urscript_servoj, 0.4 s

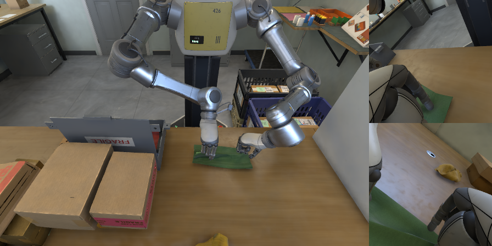R joints 79 29 -106 108 30 -74 119, 607 16 44, 4 0 -100, 100 -3 4, 21, tips 14 25 134, 16 76 135, 7 47 80, -11 44 71. L joints 44 38 -41 87 92 -91 -79, 587 174 17, 0 0 -100, 56 83 0, 15, tips 15 -28 134, 16 -73 135, 7 -47 81, -11 -43 71. Torso joints 698. Base. Camera 1099 -71 682, -72 -3 -69, -3 100 -1
servoj([1.3715, 0.5074, -1.8509, 1.8789, 0.5207, -1.2948, 2.0789]) # right
rq_move(204) # right
set_thumb([0.014, 0.025, 0.134]) # right
set_index([0.016, 0.076, 0.135]) # right
set_middle([0.007, 0.047, 0.080]) # right
set_ring([-0.011, 0.044, 0.071]) # right
servoj([0.7609, 0.6554, -0.7156, 1.5208, 1.6113, -1.5868, -1.3770]) # left
rq_move(217) # left
set_thumb([0.015, -0.028, 0.134]) # left
set_index([0.016, -0.073, 0.135]) # left
set_middle([0.007, -0.047, 0.081]) # left
set_ring([-0.011, -0.043, 0.071]) # left
set_torso([0.698])
set_base([0.000, 0.000, 0.0000])

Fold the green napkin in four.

servoj([1.3522, 0.4986, -1.8565, 1.8596, 0.5003, -1.2866, 2.0810]) # right
rq_move(202) # right
set_thumb([0.014, 0.024, 0.134]) # right
set_middle([0.007, 0.048, 0.080]) # right
set_thumb([0.015, -0.029, 0.134]) # left
set_ring([-0.011, -0.043, 0.070]) # left
set_base([0.000, 0.000, 0.0004])
